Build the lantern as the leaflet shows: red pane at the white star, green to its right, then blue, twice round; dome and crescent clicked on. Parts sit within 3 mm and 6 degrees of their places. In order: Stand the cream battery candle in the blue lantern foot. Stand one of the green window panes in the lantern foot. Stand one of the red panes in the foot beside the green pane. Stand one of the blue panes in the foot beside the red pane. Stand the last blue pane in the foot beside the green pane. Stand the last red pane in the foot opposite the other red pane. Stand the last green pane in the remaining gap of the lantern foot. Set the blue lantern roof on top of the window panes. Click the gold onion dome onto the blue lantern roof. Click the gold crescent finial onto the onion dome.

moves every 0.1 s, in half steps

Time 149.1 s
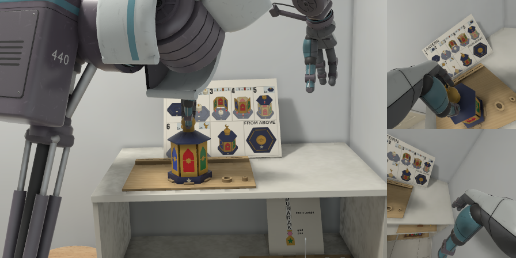C512 R578546587500600501549499587119t521486652i530630654m506630654e591436465 L493580644500600503496503400056t521481653i530406655m506403654e385482628

Lt500500499i500501500m500500501
Lt500496500i500503500m500499500
Lt500499500i500501500m500502500
Li500501500m500501500
Lt500496500i500503500m500503500
Lt500497500m500502500
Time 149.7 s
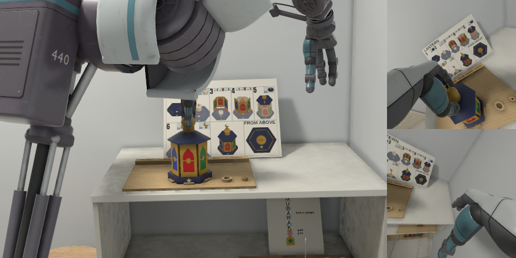C512 R578546587500600501549499587119t521486652i530630654m506630654e591436465 L493580644500600503496503400051t521478653i530408655m506405655e385482628

Lt500496500i500505500m500505500
Lt500496500i500505500m500505500
Li500505500m500505500
Lt500501500i500502500m500505500
Li501500500m500505500
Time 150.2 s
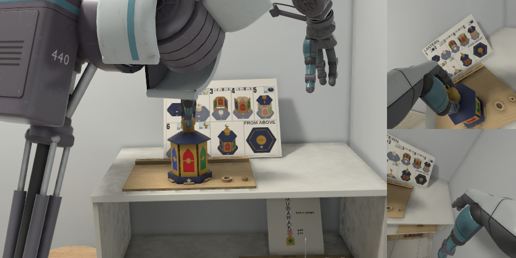C512 R578546587500600501549499587119t521486652i530630654m506630654e591436465 L493580644500600503496503400041t521474653i530413655m506413655e385482628

Lm500505500
Lm500505500
Lt500496500i499503500m500500499
Lt500492499i499505499m500500499
hold
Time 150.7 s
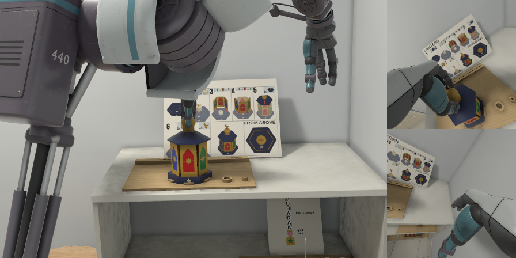C512 R578546587500600501549499587119t521486652i530630654m506630654e591436465 L493580644500600503496503400039t521475653i530415655m506415654e385482628

Li500504499m500503499
hold
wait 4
L500500500500504500500
L498500501500508500500
L498498501500508500500
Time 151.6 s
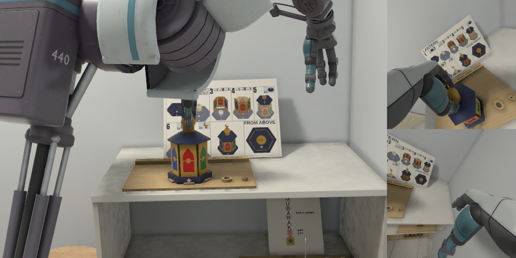C512 R578546587500600501549499587119t521486652i530630654m506630654e591436465 L493580644500600503494503400038t521474653i530415655m506415654e384482628

L498498501502508499500
L498500501
L498500501500502500500
hold
hold
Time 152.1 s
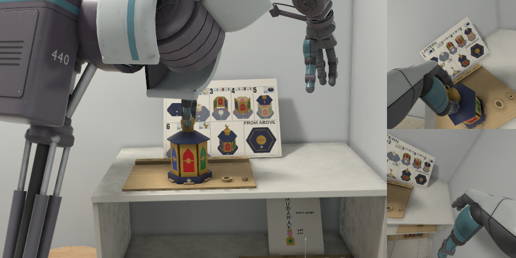C512 R578546587500600501549499587119t521486652i530630654m506630654e591436465 L493580645500600503490503401038t521474653i530415655m506415654e383482628

hold
hold
L500500500
L500504500
L500506500t500495500m500502500
Lt500499500i500501500m500501500
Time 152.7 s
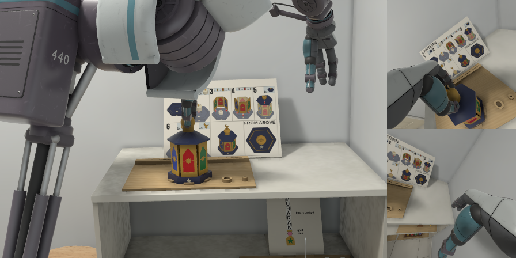C512 R578546587500600501549499587119t521486652i530630654m506630654e591436465 L493580645500600503490503401038t521474653i530415655m506415654e383483628

Lt500501500i500499500m500499500
hold
Lt500501500i500499500m500499500
Lt500501500i500499500m500499500
Lt500503500i500497500m500497500
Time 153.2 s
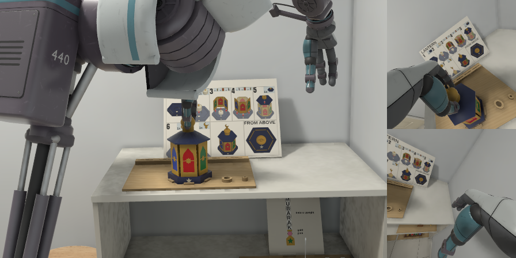C512 R578546587500600501549499587119t521486652i530630654m506630654e591436465 L493581645500600503490503401042t521476653i530413655m506414654e383483628

Lt500507500i500491500m500491500
Li500491500m500491500
Lt500503500
Lt500499500m500497500
hold
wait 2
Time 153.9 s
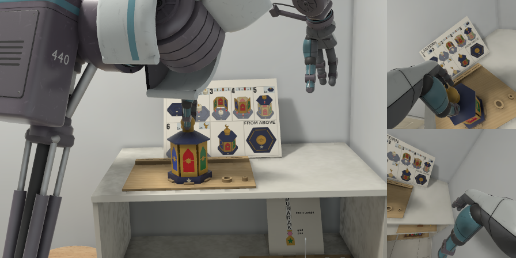C512 R578546587500600501549499587119t521486652i530630654m506630654e591436465 L493581645500600503490503401056t521480653i530404655m506404654e383483628

L500480500
L500458500e493472493
L500432500e487458489
L500418497e486458488
L496406491501500504500e487454485
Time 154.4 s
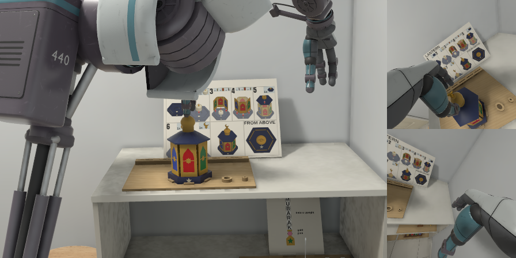C512 R578546587500600501549499587119t521486652i530630654m506630654e591437466 L493571645500600504490504401056t521480653i530404655m506404654e381477627

L493396480502498506500e491442481
L478416452504494512500e500442483
L464446427506492515500e514452485
L460460421507494517500e517454485
L461472427506494518500
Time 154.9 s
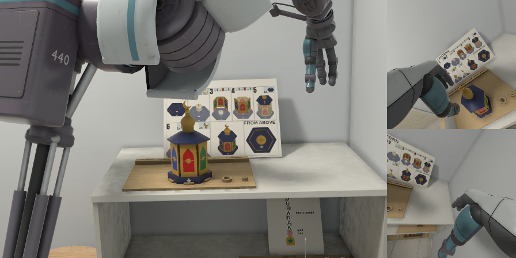C512 R578546587500600501549499587119t521486652i530630654m506630654e591436465 L486550632491599508494507400056t521480653i530404655m506404654e380463622

L469480441503494515500
L478486456503496510500
L488494477
hold
hold
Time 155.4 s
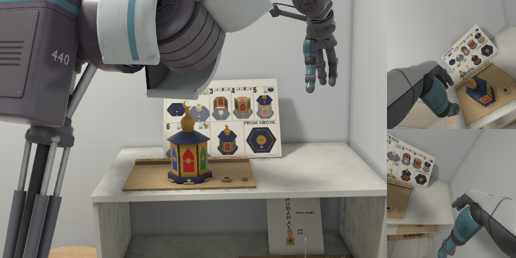C512 R578546587500600501549499587119t521486652i530630654m506630654e591436465 L481546623484598510496509401056t521480653i530404655m506404654e383460621

hold
hold
hold
hold
hold
